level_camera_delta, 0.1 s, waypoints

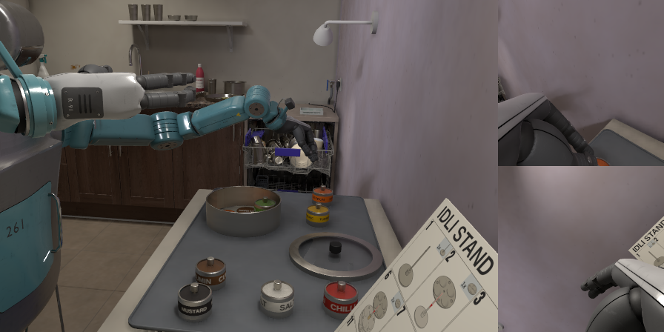R -134 48 559, 23 -9 97, 97 10 -22, 96, tips 15 -12 123, 21 106 124, 4 106 125. L 185 308 1130, 47 83 -32, -56 0 -83, 0, tips 15 -40 125, 17 -51 126, 6 -43 72. Camera 456, 0 29 96, 100 -2 0

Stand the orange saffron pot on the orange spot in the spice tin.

R499500501500500500500 L500505505t500502499i500497500m500500500
